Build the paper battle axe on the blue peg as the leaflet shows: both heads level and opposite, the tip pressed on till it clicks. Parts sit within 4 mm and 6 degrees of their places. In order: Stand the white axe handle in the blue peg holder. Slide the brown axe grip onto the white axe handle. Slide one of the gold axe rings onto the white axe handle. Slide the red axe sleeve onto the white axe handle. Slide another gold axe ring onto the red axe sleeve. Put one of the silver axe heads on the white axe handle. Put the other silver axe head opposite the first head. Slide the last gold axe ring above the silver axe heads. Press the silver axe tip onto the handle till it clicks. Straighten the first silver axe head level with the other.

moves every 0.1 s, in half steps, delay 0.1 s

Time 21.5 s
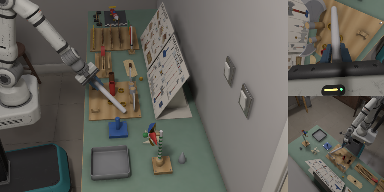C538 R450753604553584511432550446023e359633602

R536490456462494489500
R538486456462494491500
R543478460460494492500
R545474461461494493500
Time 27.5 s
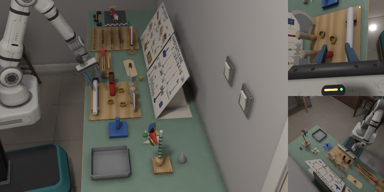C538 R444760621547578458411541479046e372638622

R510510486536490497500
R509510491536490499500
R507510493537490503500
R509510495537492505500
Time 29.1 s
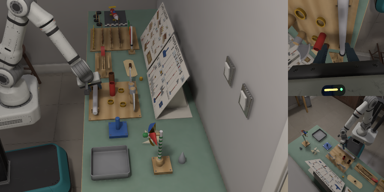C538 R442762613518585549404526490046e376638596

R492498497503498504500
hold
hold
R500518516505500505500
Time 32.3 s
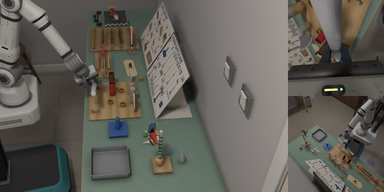C538 R442757616533585542414545476023e367635599

R514482472472492474500
R516484471470492476500
R520484471469492478500
R522486469467494480500
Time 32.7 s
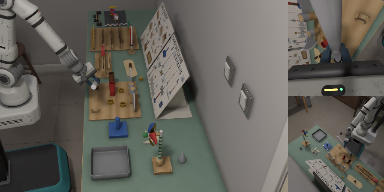C538 R445754610545584529424553462023e359633601

R526484468467494482500
R530484467465492485500
R536482467464492487500
R538480468464492489500
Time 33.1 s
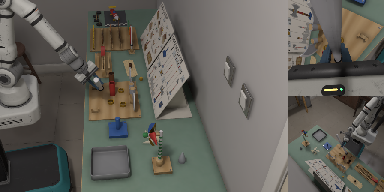C538 R451750603556583508435550443023e356632602

R544478467464494489500
R546474467464494491500
R546470467463496493500
R546466467461496495500
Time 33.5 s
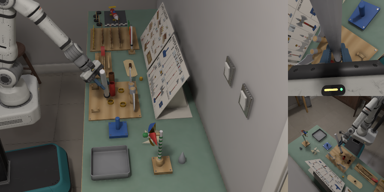C538 R459746597562578493441540430023e359632603

R546460467461496495500
R544454465461498495500
R531450463461500497500
R519450465464502501500
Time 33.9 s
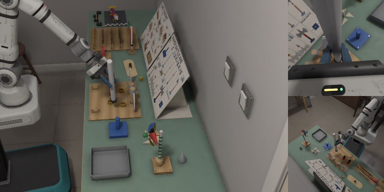C538 R469737589564571470443517420023e362633604

R506458471470502502500
R497468478478502503500
R494482489488500502500
hold
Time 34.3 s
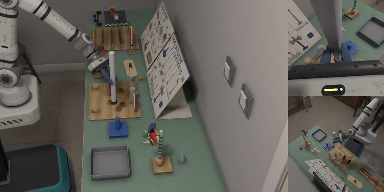C538 R470729583562565456442500418023e361633604

hold
hold
R505500481
R510500460
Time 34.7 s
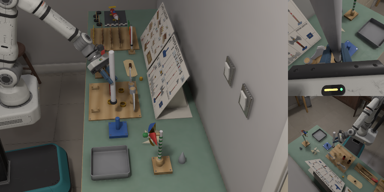C538 R470729583563564456442500418023e360633605

R516500439500500498500
R516500429
R518502427498500498500
R517504433498500498500
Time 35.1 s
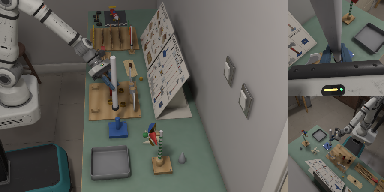C538 R473729569563564456442500418023e363633602

R513508450
R507514467
R504518485
R501518496
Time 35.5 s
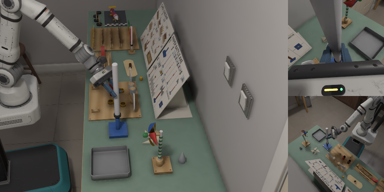C538 R476732560564563455442500418023e367635598

R498518500
R498520500
R500528502
R500536502
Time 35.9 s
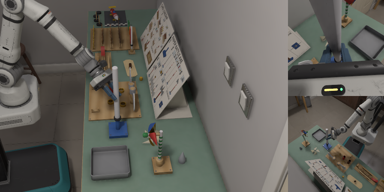C538 R475736559564563455442500418023e370636598

R500548500
R500558500
R500554500
R500542500
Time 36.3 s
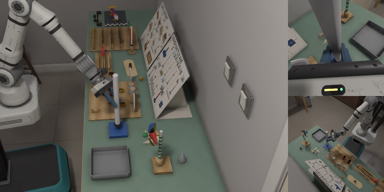C538 R476747560563563455442500418023e377638597

R498528500
R498520500
R498512502
hold
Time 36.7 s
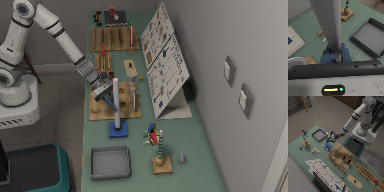C538 R475751559564562455442500418024e382640596

hold
R502502500500500500500
hold
hold
hold
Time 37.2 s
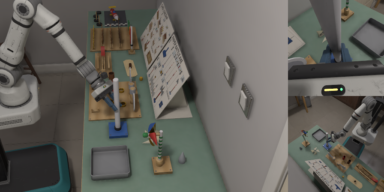C538 R476751559564562454442500418023e382640596

R500500500
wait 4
R500500500500500500517
hold
hold
hold
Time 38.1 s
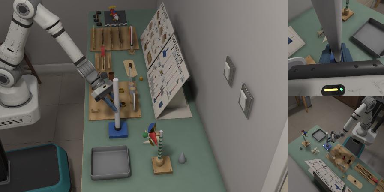C538 R476751559564562454442500418031e382640596

hold
hold
R487500508502500502500
R465500525
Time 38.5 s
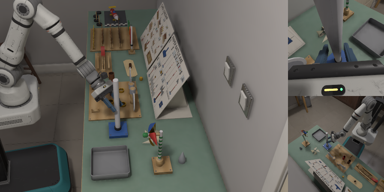C538 R476751559564562454442500418040e382640596

R444496544
R432492560500496502500
R434484576500490500500
R446474589500484498500
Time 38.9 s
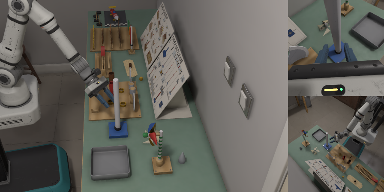C538 R465750568564563456443500418040e374637600

R459464597501482494503
R472454601503480490500
R482450604504478485504
R491454606504478485500
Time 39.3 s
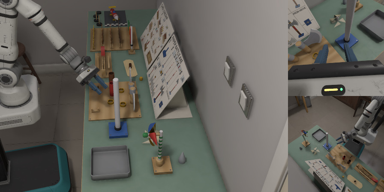C538 R457744585570561463452502412041e359632605

R500470611505478489500
R508488616503476493500
R514510615502476500504
R516532611501478504500
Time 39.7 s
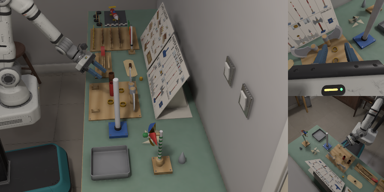C538 R455736611581555478469508405044e352631607

R515552603499480508503
R512564597495480511500
R505570592496482513500
R497574589494482513500
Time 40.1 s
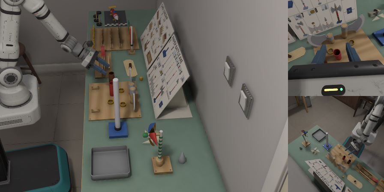C538 R458746633580559489483505402051e364634616

R489564576495484509500
R484544561497486507500
R486522540499490504500
hold
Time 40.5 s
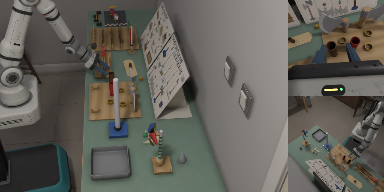C538 R456759649577564495493500400051e374640627

hold
hold
R500500500
R506510501
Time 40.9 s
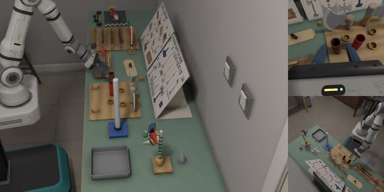C538 R455760651576564497496500400051e374640628

R518528499
R528538498498500498500
R528540498
R524534499
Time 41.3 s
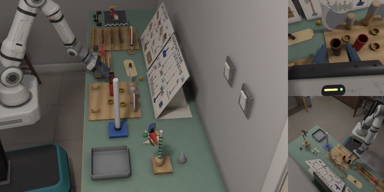C538 R458764651576564497495500400051e380643631

R518526499
R512518500500500500477
R506510499
hold
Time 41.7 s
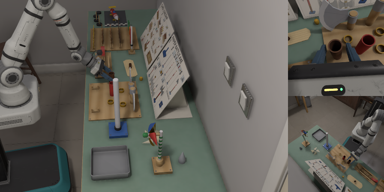C538 R463771651577564496495499400048e386648634

hold
hold
hold
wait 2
R500474500
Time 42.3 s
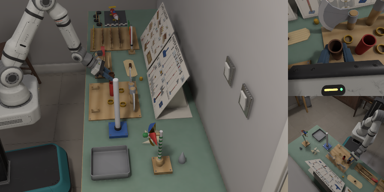C538 R463771651577564496495499400031e387648634

R500446500
R499422492502498502500
R504414483505496503500
R507410467507492507500
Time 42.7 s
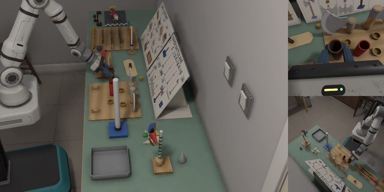C538 R463762651577564497496500400031e379643628

R510412454507488509500
R510418440507486509500
R511424434507486507500
R510428428507486505500
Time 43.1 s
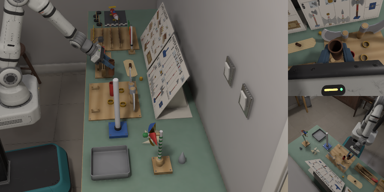C538 R464745643573568505502504400031e364634614

R512432426505488505500
R513434421503490504500
R515436421500490500500
R517434421500492498500
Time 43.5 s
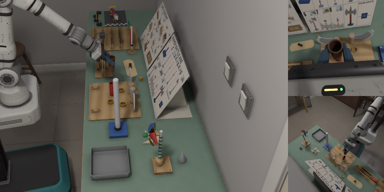C538 R467730628570570515512509401031e352631605

R519434421499494496500
R519434421497496496500
R519434421497496494500
R515432421497498492500
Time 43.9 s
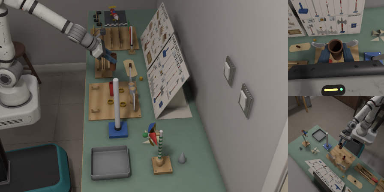C538 R471714609570569519518508402031e347631603

R511430420495498493500
R501428425493498493500
R494430430493496493500
R486442445495496495500
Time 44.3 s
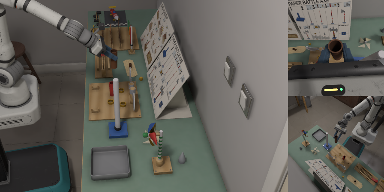C538 R473701594572566518520505402031e344631602

R484458462497496496500
R490478483498498498500
R497492494
hold
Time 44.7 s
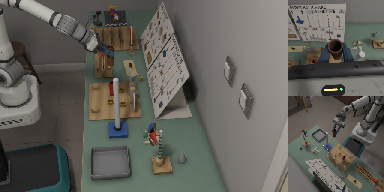C538 R470690583574564518524501403031e340630603

hold
R508502475
R517502447500500498500
R525502420498500498500
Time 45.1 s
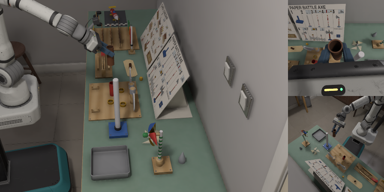C538 R470690582574565518524500403031e342631602

R524502412
R521508424
R515516447
R508520475
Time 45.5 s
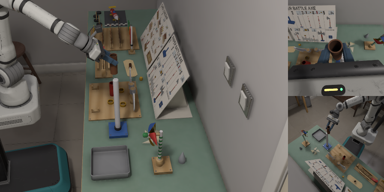C538 R475691565574564518524499403031e351631597

R503520492
R502522498
R502524498
R502534498
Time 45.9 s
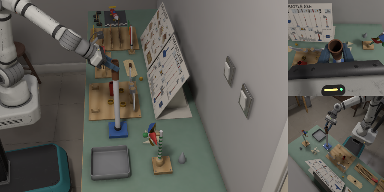C538 R476696561575564518524499403031e354632595

R500548500
R498570502
R498588500
R500600500
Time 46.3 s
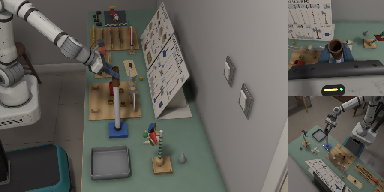C538 R476703561575564518524499403031e357633593

R500604500
R500608500
R498608500
R498608500
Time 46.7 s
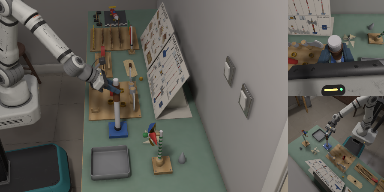C538 R476728561575564518524499403031e366636588

R500606500
R500604498
R500598500
R498578500
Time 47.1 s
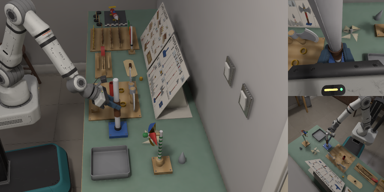C538 R476751561575564518524499403031e379642580

R500558500
R498536500
R500522500500500500516
R500510500
